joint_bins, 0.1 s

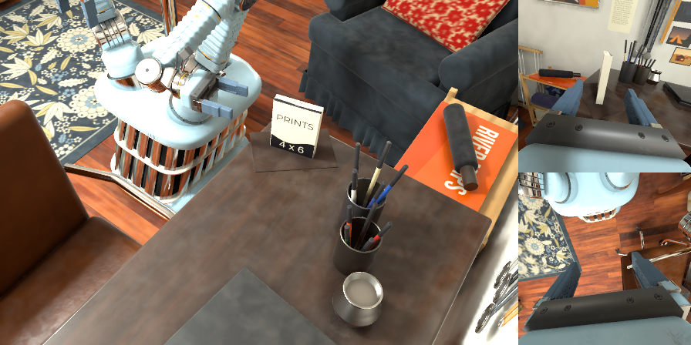R joints -60 21 -4 61 -11 115 53, 311 35 182, 0 0 -100, 0 100 0, 94. L joints 6 -14 7 137 -99 111 -57, 250 483 100, -22 98 1, 98 22 0, 75. Torso joints 237. Camera 903 994 849, -53 -35 -77, -59 81 4

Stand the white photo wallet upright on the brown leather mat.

done
